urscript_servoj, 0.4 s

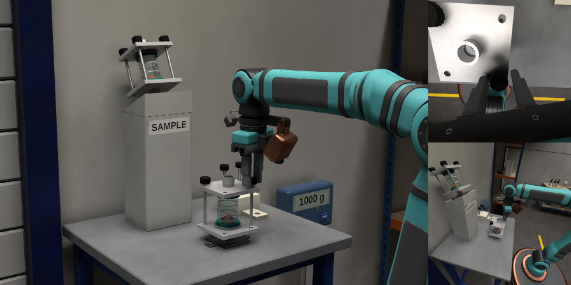R joints -18 -17 110 0 88 161, 457 128 160, 0 0 -100, 60 -80 0, 35. Camera -888 584 529, 95 -25 -19, -26 -97 1
servoj([-0.3134, -0.3037, 1.9137, -0.0015, 1.5290, 2.8107])
rq_move(175)

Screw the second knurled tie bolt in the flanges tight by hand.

servoj([-0.3154, -0.3067, 1.9144, -0.0042, 1.5261, 1.8564])
